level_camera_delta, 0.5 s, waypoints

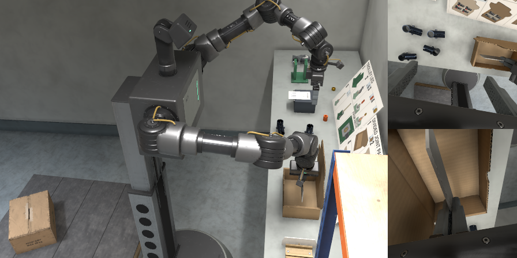R 357 1277 1256, 6 94 34, -99 0 17, 2. L 433 1008 1480, 0 100 0, -24 0 -97, 110. Base. Camera 1394, -5 62 79, 100 7 0

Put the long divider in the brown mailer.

R502534499500500500498 L500500501 B500500500
